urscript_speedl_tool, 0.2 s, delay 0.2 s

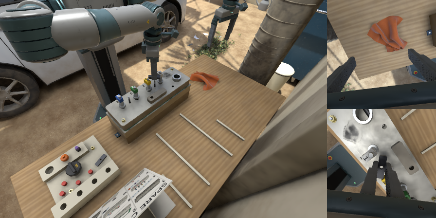R -36 476 567, 0 100 -1, -2 -1 -100, 17. L 315 443 829, 0 100 0, -83 0 -56, 128. Base. Camera 1482, 1 79 61, 100 -1 0

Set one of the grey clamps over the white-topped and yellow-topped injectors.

speedl(in_tool([0.002, 0.000, 0.030, 0.00, 0.00, 0.00]), a=5) # right
rq_move(254) # right
speedl(in_tool([0.000, 0.000, 0.000, 0.00, 0.00, 0.00]), a=5) # left
rq_move(1) # left
set_base([0.000, 0.000, 0.00])
